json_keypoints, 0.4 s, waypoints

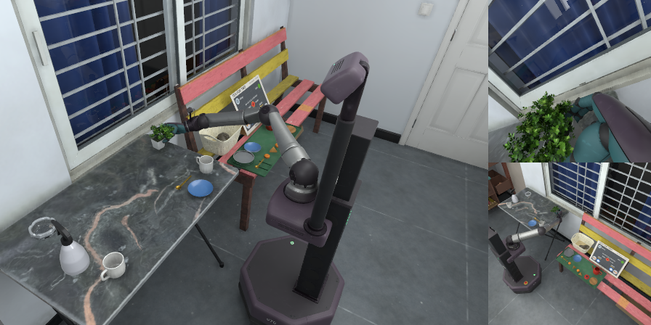R 794 14 817, 13 93 -34, 99 -15 0, 45, tips 15 15 124, 24 75 125, 7 75 125, -10 41 58, -21 40 52. Base. Camera -165 1059 1771, 33 -71 -62, -88 -47 7
{"arm": {"points": [778.1, -97.6, 857.8, 762.3, 18.7, 816.9, 826.3, 9.3, 816.6], "thumb": [14.8, 15.5, 124.2], "index": [23.7, 75.5, 125.1], "middle": [6.7, 74.8, 125.3], "ring": [-9.5, 40.5, 57.8], "little": [-21.3, 40.3, 52.3]}, "base": [0.0, 0.0, 0.000]}

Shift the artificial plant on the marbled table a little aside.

{"arm": {"points": [815.9, -114.5, 866.1, 841.6, -2.1, 824.6, 886.8, -23.5, 824.6], "thumb": [16.2, 36.8, 120.1], "index": [22.5, 63.1, 122.9], "middle": [6.4, 64.8, 122.8], "ring": [-10.5, 41.4, 56.9], "little": [-21.5, 41.7, 51.1]}, "base": [0.0, 0.1, 0.000]}
